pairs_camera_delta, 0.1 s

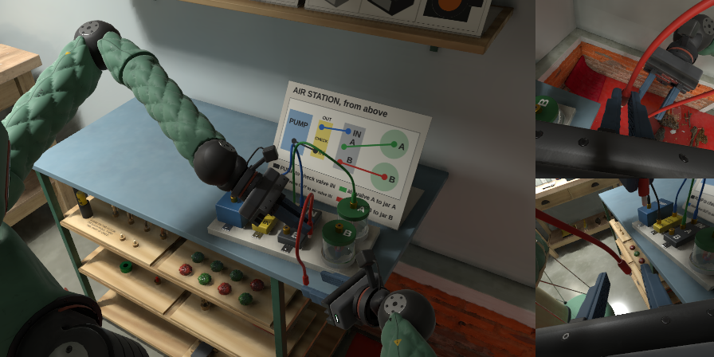R 95 201 985, -60 -9 80, 74 -43 51, 42. L 72 88 995, 82 57 1, -39 57 -72, 11. Base. Camera 941, -5 -80 -60

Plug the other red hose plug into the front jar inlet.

R: position x=-11 y=-1 z=+12 rotation rx=-0.2 ry=+0.0 rz=-0.1 grip=-4 | L: position x=+0 y=+0 z=+0 grip=-11 | base forward=+0 left=+0 turn_left=+0.0
